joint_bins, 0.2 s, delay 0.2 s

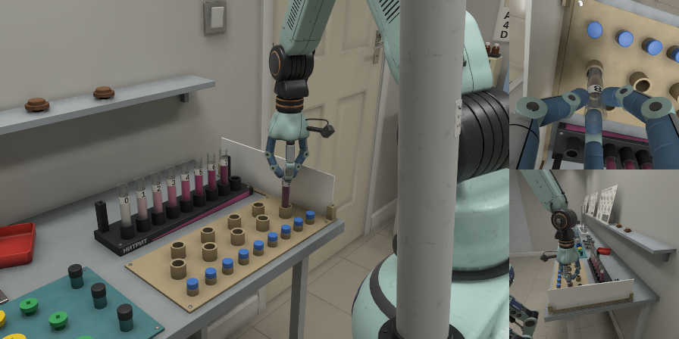R joints 21 25 117 5 31 -101, 385 -156 111, -1 0 -100, 25 97 0, 15, tips 0 -14 147, 14 8 147, -14 7 147. Torso joints 282. Base. Camera -225 615 546, 62 -67 -40, -73 -68 1

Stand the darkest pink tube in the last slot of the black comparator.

128 119 125 127 140 129 0 128 128 128 128 128 129 128 128 128 128 128 128 128
